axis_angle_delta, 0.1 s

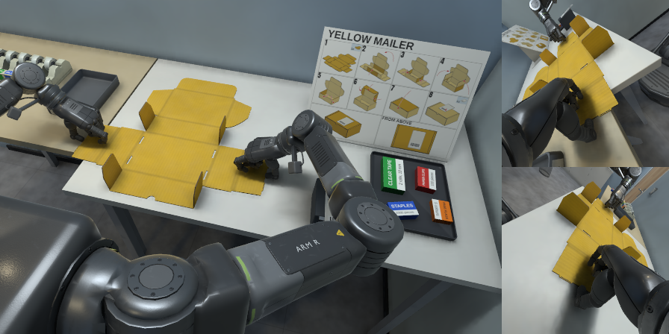R 502 -245 0, 0 7 -100, 0 100 7, 29, tips 16 16 107, 16 76 107, 6 44 74, -10 40 66, -21 39 60. L 501 236 0, 0 -8 -100, 0 100 -8, 29, tips 16 -16 107, 16 -76 108, 6 -43 74, -10 -40 66, -21 -39 60. Base. Camera -53 -335 712, 63 12 -77, 22 -97 3

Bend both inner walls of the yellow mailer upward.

right position: 0.1 0.8 2.2; rotation: 0.97 -0.19 0.12 0.3; gripper: 2.8; thumb: -0.1 0.2 -0.1; index: 0.0 0.0 0.0; middle: 0.0 0.0 0.0; ring: 0.0 0.0 0.0; little: 0.0 0.0 0.0
left position: 0.1 -0.8 2.2; rotation: -0.97 -0.06 -0.25 0.3; gripper: 2.8; thumb: 0.0 -0.1 -0.1; index: 0.0 0.0 0.0; middle: 0.0 0.0 -0.1; ring: 0.0 0.0 0.0; little: 0.1 0.0 -0.1
base: 0.0 0.0 0.0
